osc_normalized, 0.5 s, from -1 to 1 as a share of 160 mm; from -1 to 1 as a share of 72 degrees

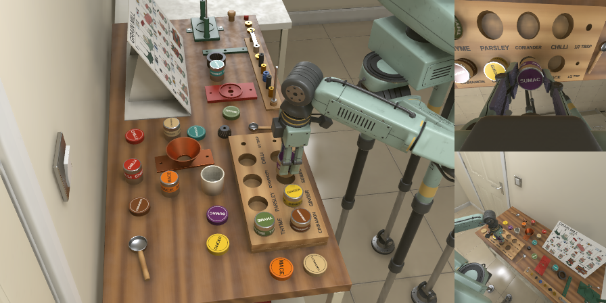R 521 54 953, -2 -11 -99, -26 -96 12, 44. Base. Camera 999 794 1817, -29 -66 -70, -92 39 1

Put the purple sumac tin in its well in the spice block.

[-0.011, -0.001, -0.074, 0.000, 0.000, 0.000, 0.41, 0.000, 0.000, 0.000]
